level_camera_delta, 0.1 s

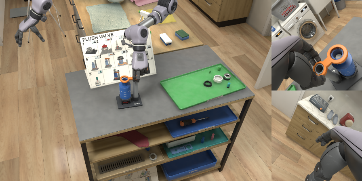R -546 758 1180, 0 100 0, -95 0 -32, 96, tips 15 -12 123, 26 105 124, 5 106 125, -16 106 122, -40 102 103. L -2 888 1053, -4 100 4, -3 -4 100, 33, tips 14 -21 124, 22 -69 125, 5 -69 125, -12 -43 56, -28 -40 51. Base. Camera 1916, 0 68 73, 100 0 0

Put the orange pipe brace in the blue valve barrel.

R500500500t500500500i500500500r500500500 L500511500500500500485t501490498i500504499m500505498r500500500l500501500 B500500500
